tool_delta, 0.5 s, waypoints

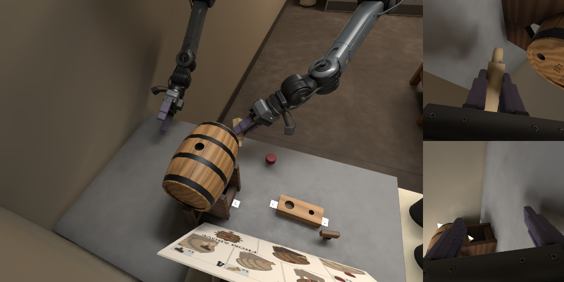R -238 581 594, -31 28 -91, -20 92 35, 94. L 46 539 491, -76 64 -11, -56 -73 -39, 24. Base. Camera 1455, -7 76 64, 100 9 0

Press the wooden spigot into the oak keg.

R500500500500500500500 L497539522433474535476
